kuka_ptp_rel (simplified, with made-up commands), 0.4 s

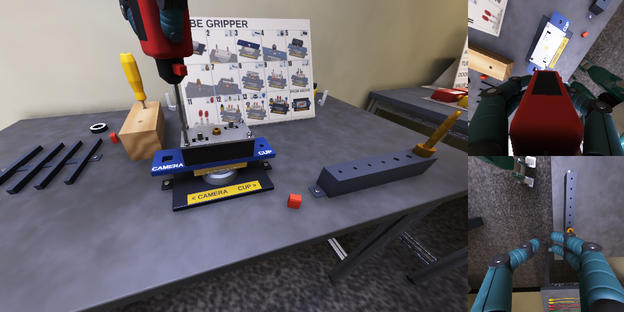R joints 78 96 -47 123 112 -100 37, 331 -330 275, -1 -1 -100, 97 24 -1, 17, tips 0 -18 146, 12 16 146, -12 16 146. L joints 124 52 -98 109 -63 73 -66, 392 70 241, 1 0 -100, -77 -64 -1, 35, tips 0 26 144, 12 -26 146, -12 -26 146. Torso joints 483. Base. Head 0 38. Camera 195 0 231, 79 0 -61, 0 -100 0

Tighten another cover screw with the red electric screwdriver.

R: PTP_REL {A1 -0.11, A2 -0.01, A3 -0.07, A4 -0.09, A5 -0.06, A6 0.06, A7 -0.13}
R: GRIP(16.8)
L: PTP_REL {A1 0.97, A2 -1.58, A3 1.82, A4 -4.37, A5 2.13, A6 3.19, A7 -2.56}
L: GRIP(20.6)
